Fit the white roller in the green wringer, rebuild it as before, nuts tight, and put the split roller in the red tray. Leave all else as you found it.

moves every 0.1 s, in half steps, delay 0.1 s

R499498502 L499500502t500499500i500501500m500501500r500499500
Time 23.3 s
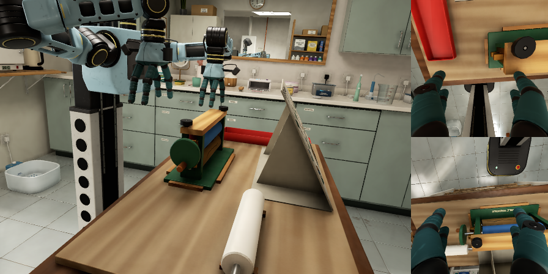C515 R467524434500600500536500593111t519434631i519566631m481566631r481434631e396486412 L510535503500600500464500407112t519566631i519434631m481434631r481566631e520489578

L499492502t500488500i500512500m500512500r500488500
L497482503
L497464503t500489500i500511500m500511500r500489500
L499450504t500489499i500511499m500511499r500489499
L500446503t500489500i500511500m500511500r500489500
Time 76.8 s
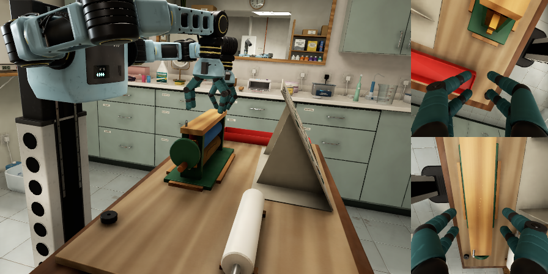C515 R504532450499600499596500471077t518453631i519547631m481546631r481453631e455483391 L521541515500600494400500499025t519520631i519479631m481479631r481521631e480493583

R502548506t500506500i500494500m500495500r500506500 L508484477500542500500
R500534500t500512500i500488500m500489500r500512500 L502492487500524500500
Ri500488500m500489500 L500494494500512500500
Rt500512500i500488500m500489500r500512500
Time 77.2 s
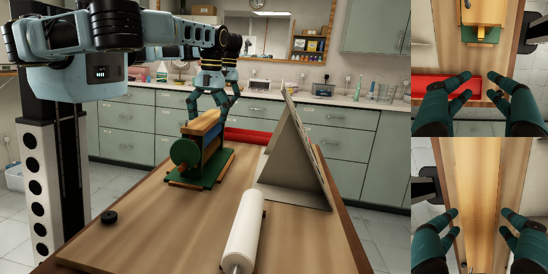C515 R506541452500600500596500472063t518461631i519540631m481541631r481459631e456487393 L523538511498600493404500528025t519520631i519479631m481479631r481521631e484492579

Rt500501500i500494500r500507500 L498498499
R498500499t500508498i500488498m500488498r500512498
Rt500520495i500470492m500470492r500529492
Rt500531490i500455482m500456482r500544482
Rt500531490i500455481m500456481r500545481
R498498499
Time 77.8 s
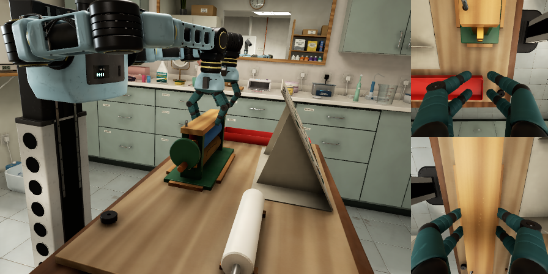C515 R505541452500600500596500472051t518466630i519534631m481534631r481466631e456487393 L523538511498600493404500529025t519520631i519479631m481479631r481521631e484492579

Rt500529491r500543482
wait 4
R499498496 L497498497
hold
hold
L498498499
hold
hold
R498488499
R498476499
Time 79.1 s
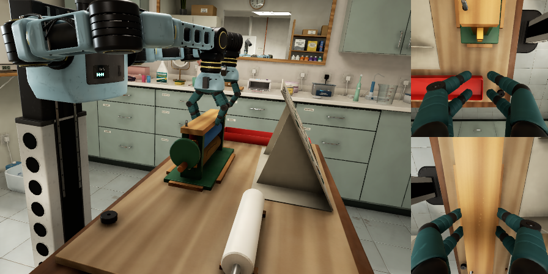C515 R505541452500600500596500472051t518466630i519534631m481534631r481466631e456487393 L523538511498600493404500529025t519520631i519479631m481479631r481521631e484492579

R498462499
R498454499
R498448499
R498448494
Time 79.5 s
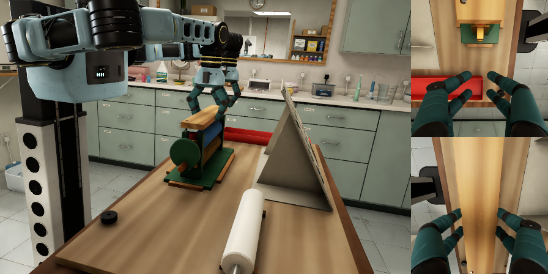C515 R505536452500600500596500472051t518466630i519534631m481534631r481466631e456485393 L523538511498600493404500529025t519520631i519479631m481479631r481521631e484492579

R495450476
R492456452500502500500
R488468418500504500500
R484484388
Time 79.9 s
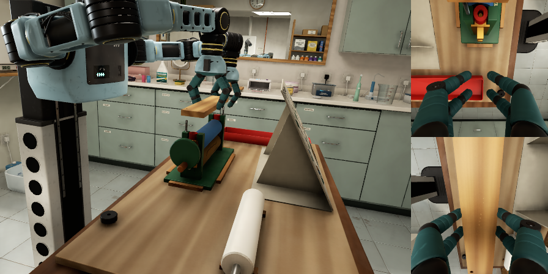C515 R505528449500600500596500471051t518466630i519534631m481534631r481466631e455481391 L523538511498600493404500529025t519520631i519479631m481479631r481521631e484492579

R482494367500504500500
R482500359500504500500
R481500357500506500500e434506428
R481500357
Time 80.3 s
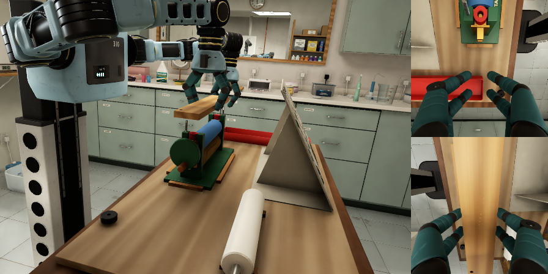C515 R503527429501600500595499469051t518466630i519534631m481534631r481467631e446483378 L523538511498600493404500529025t519520631i519479631m481479631r481521631e484492579

R481500357499506502500
R481502357
R481502357498506501500
R481502357
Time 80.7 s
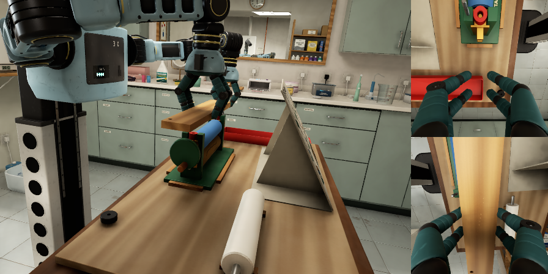C515 R501527405500600500594500466051t518466630i519534631m481534631r481467631e434484368 L523538511498600493404500529025t519520631i519479631m481479631r481521631e484492579

R481500357498506501500
R482502359
R481516364498506501500
R482538374
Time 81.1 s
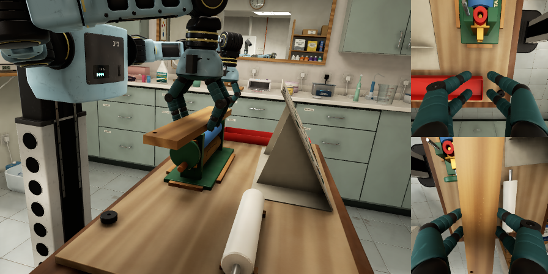C515 R498527381500600500593500464051t518466630i519534631m481534631r481467631e425486362 L523538510498600493404500529025t519520631i519479631m481479631r481521631e484492579

R487572402e475524487
R490604434e483526491
R494626466
R498636486
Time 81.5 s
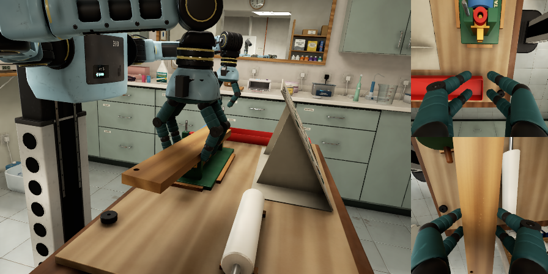C515 R496537363500600500593500462051t518467630i519534631m481534631r481467631e420490359 L523538510498600493404500529025t519520631i519479631m481479631r481521631e484492579

R499638498
R499632502
R497614503
R497588503
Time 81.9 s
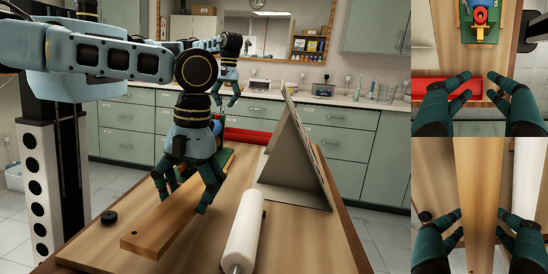C515 R496560361499600500592501462051t518467630i519534631m481534631r481467631e420497359 L523538510498600493404500529025t519520631i519479631m481479631r481521631e484492579

R499564502
R499544502t500522495i500465488m500466489r500534489
R499526502t500508499i500487498m500488498r500512498
Rt500499500i500501500m500501500r500499500
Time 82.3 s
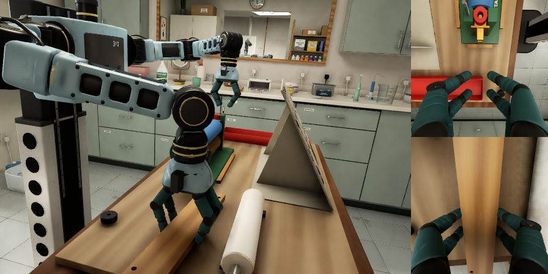C515 R496574361500600500592500462051t518466630i519534631m481534631r481466631e421501360 L523538510498600493404500529025t519520631i519479631m481479631r481521631e484492579

Rt500497500i500503500m500503500r500497500
Rt500495500i500505500m500505500r500495500
Rt500490500i500510500m500509500r500490500
Ri500511500m500509500r500489500
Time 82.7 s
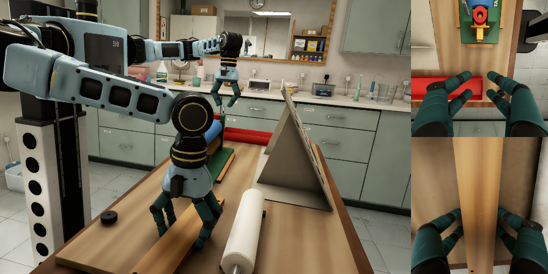C515 R496575362500600500593500462057t518463630i519536631m481537631r481464631e421502360 L523538510498600493404500529025t519520631i519479631m481479631r481521631e484492579

Rt500495501i500511500m500506500r500489500
R498500501m500502500r500492500
Ri500503500r500496500
Rt500501500i500498500r500502500
